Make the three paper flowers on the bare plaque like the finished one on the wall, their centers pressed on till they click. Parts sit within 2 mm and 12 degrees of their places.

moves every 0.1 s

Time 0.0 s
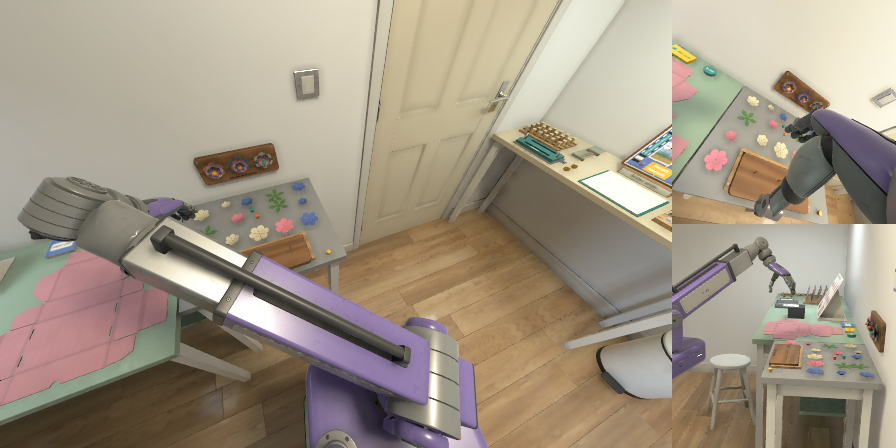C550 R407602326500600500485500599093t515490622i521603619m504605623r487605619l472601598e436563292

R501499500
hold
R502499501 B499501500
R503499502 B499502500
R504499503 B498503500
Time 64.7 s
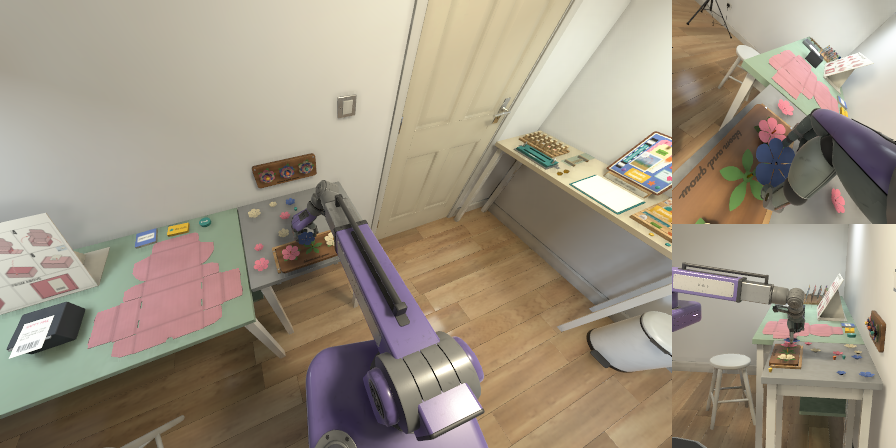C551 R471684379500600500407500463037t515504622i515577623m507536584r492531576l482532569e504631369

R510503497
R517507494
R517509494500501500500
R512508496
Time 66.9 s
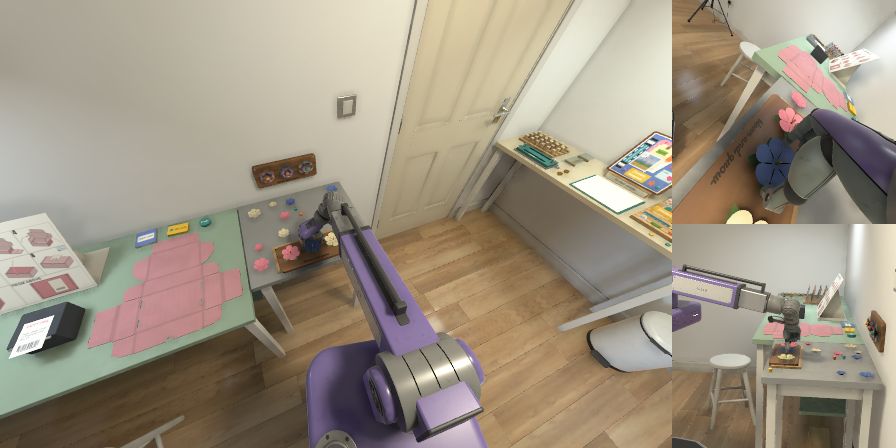C551 R477694377500600500407500464038t514504622i515578623m507536584r492530577l482532569e509640367

Rt500499500i500501500r499500500
Rt500498500i500502500r500500499
R501498500t500497500i500504500r500500499
R501493500t500493500i500509500m500500501r500501500l500500501
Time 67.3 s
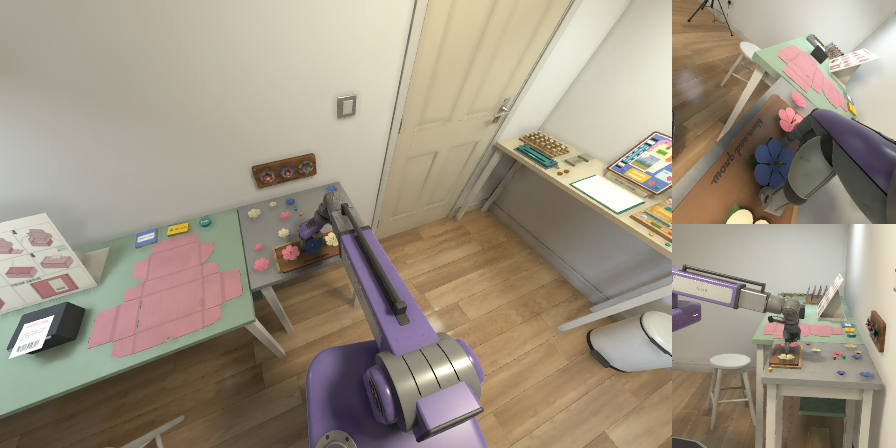C551 R477694377500600500407500464042t515501622i515581623m507536584r492531577l482532569e509640367

R500488500t501500500i500505500m500500502
R495484503501501500500t501503500i500504500m500501502r500500501l500500502
R488484508500503500500t500505500
R476488517500507500500t500504500
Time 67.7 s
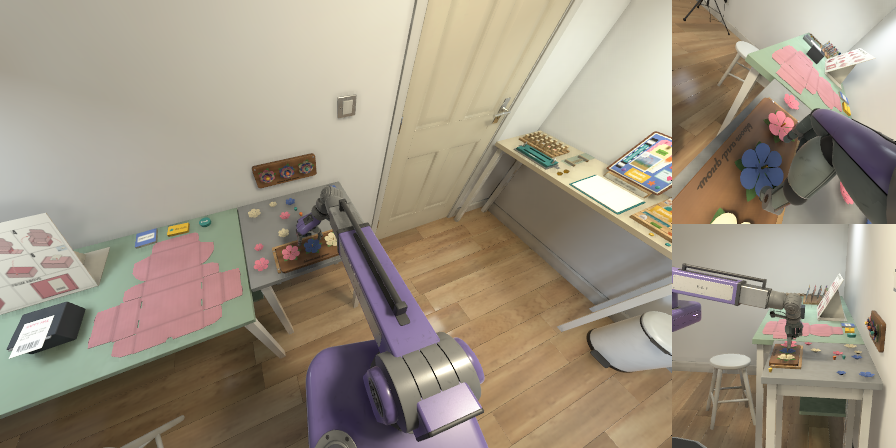C551 R475689379500600500406501466044t515502622i515587623m507536586r491531578l482532570e507635368

R465493525500511500500t500503500m500500501
R457496530500515500500t500503500
R456498531500516501500t500503500
R455499532501517501500t500503500
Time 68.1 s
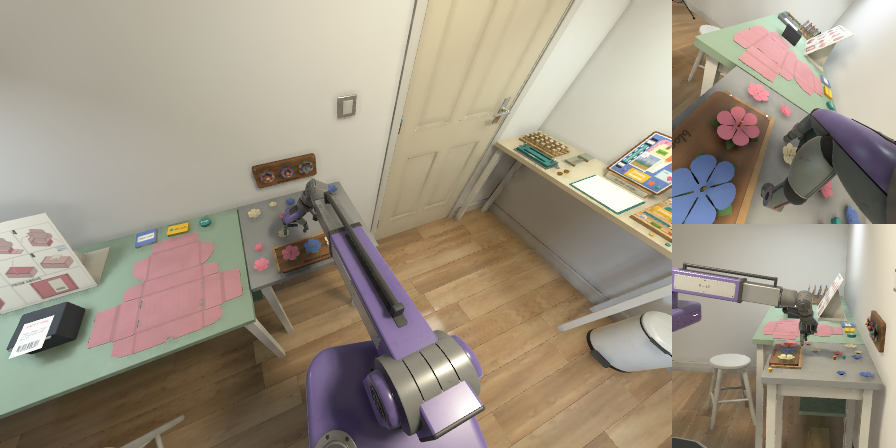C551 R457687391501600499401501485040t515506622i515587623m507536587r491531578l482532570e495634375

R454500532501518501500t500503500
R454499532501518501500
R453499532501518501500
R454499532501517501500
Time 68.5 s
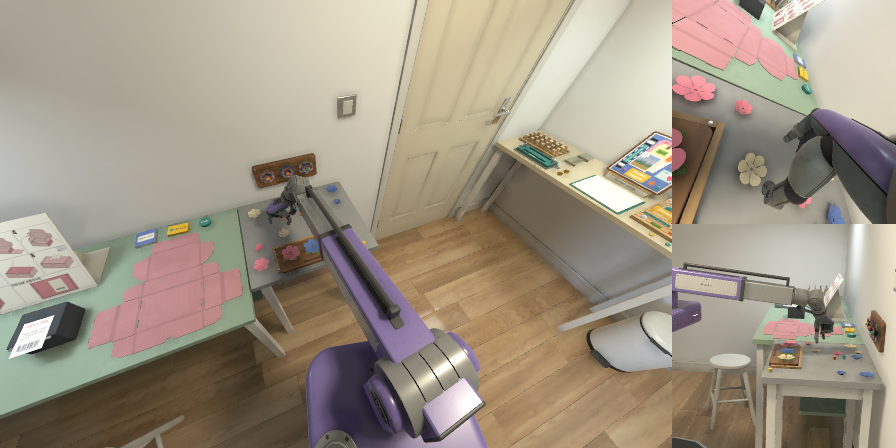C551 R439688404501600500400501509038t515508622i515587623m507536587r491531578l482532570e480634382

R454499532501517501500
R454499532501518500500
R455500532501518500500
R454503532501518501500
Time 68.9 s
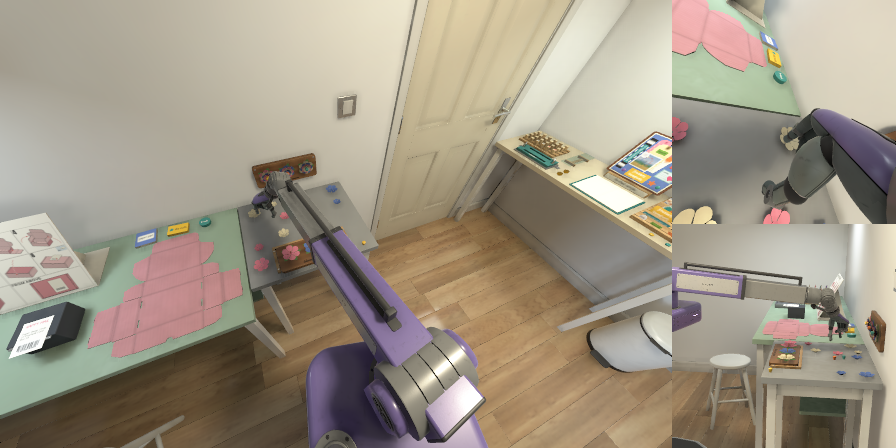C551 R421688417501600499405501532038t515508622i515587623m507536587r491531578l482532570e463634389

R455506531501517501500
R460510528501516501500
R466513523501515501500
R478514515501512500500
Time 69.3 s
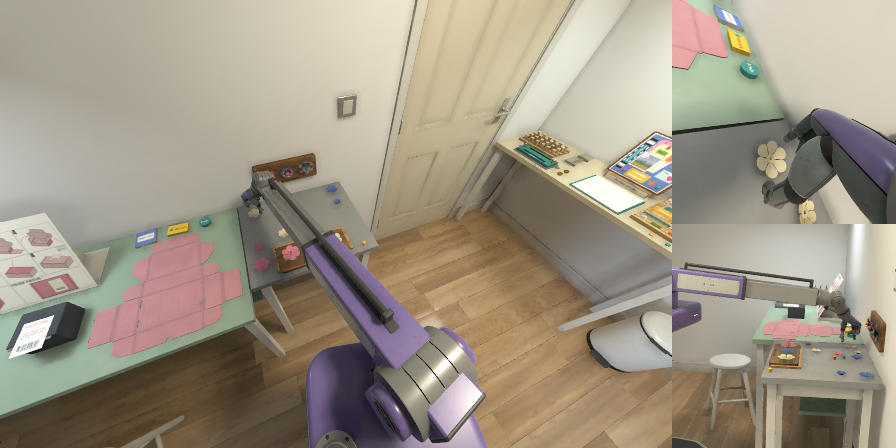C551 R406693427500600499414501551038t515508622i515587623m507536587r491531578l482532570e447638396

R489512507501508500500
R498507502
R500503500
hold
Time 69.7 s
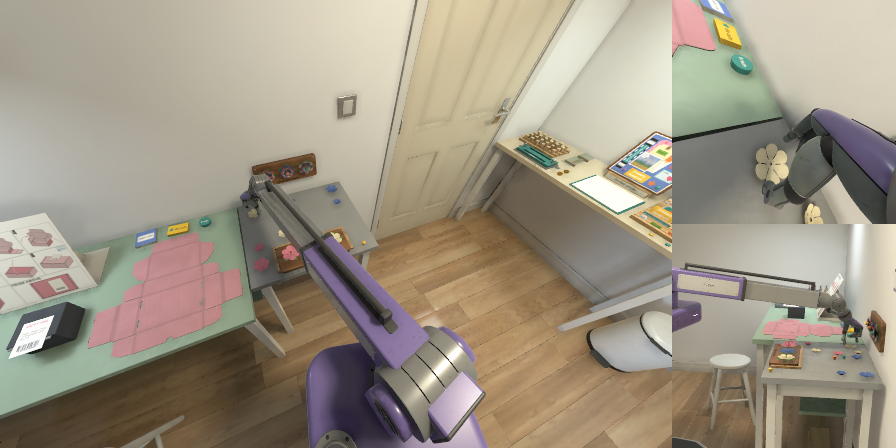C551 R404695429501600500417501555038t515508622i515587623m507536587r491531578l482532570e443641396

hold
hold
R501501499500501500500
R501505500
R501508500
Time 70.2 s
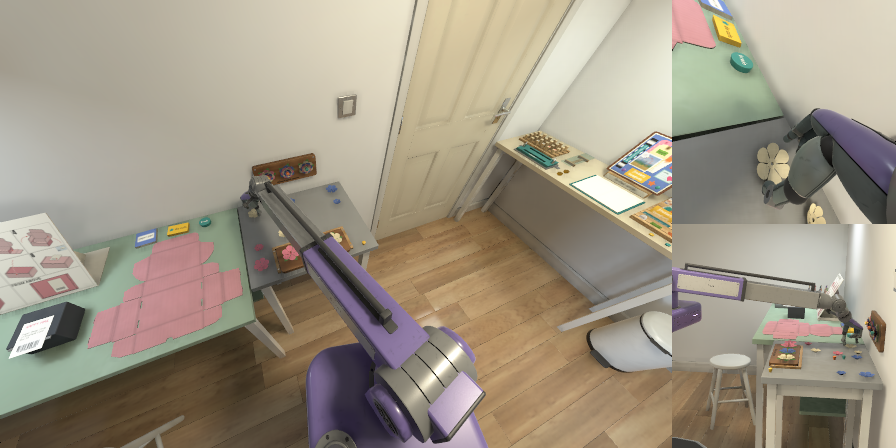C551 R404697429501600500417501556038t515508622i515587623m507536587r491531578l482532570e443643396

R501508500t500499500i500497500
R501507499t500502500i500494500
R501505499t500503500i500496500
R501503499t500503500i500495500
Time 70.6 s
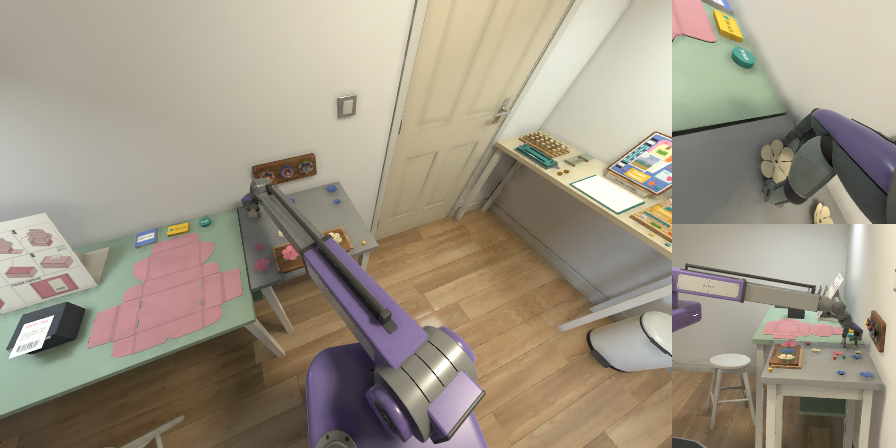C551 R404700429501600500417501556034t515510622i515582623m507536587r491531578l482532570e443645396

R501501499t500503500i500493500
Ri500493500
Rt500503500i500494500
Rt500501500i500499500r500500499
